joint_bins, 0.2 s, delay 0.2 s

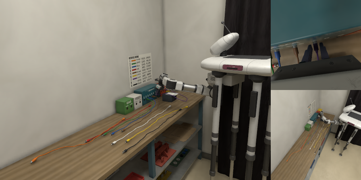R joints -55 102 90 95 100 75 -60, 864 85 64, 43 12 -90, 28 -96 0, 26. Torso joints 558. Base. Camera -655 1452 668, 79 -56 -26, -59 -80 -7

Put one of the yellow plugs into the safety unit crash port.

110 130 115 147 116 127 151 59 128 128 128 128
